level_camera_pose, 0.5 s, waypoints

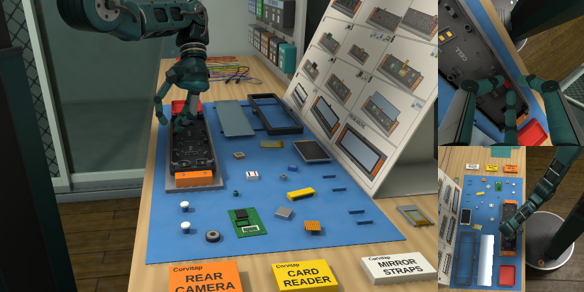R -114 316 845, -37 93 -4, -56 -19 81, 27, tips 0 -23 152, 19 11 152, -18 11 153. Base. Camera 370, -1 41 91, 100 2 0
R472579461463593496444481581027t500500500i500500500m500500500 B500500500

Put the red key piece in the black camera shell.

R471580461463593496444481581030t500499500i501501500m499501500
